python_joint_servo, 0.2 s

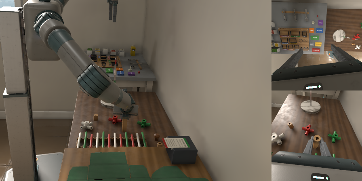R joints 51 67 -95 109 104 -21 -59, 467 -244 93, 20 68 -71, 96 -28 0, 27. L joints 140 64 -124 96 111 -99 27, 534 490 551, 0 0 -100, 0 -100 0, 128. Torso joints 801. Base. Camera 82 -1501 803, 30 87 -38, 95 -30 8
right.servo_j([0.885, 1.171, -1.652, 1.909, 1.811, -0.368, -1.027])
right.gripper.move(0.027)
left.servo_j([2.435, 1.117, -2.173, 1.670, 1.936, -1.732, 0.472])
left.gripper.move(0.128)
torso.move(0.801)
base.move(0.000, 0.000, 0.000)

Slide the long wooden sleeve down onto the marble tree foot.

right.servo_j([0.886, 1.170, -1.652, 1.908, 1.810, -0.370, -1.025])
right.gripper.move(0.000)
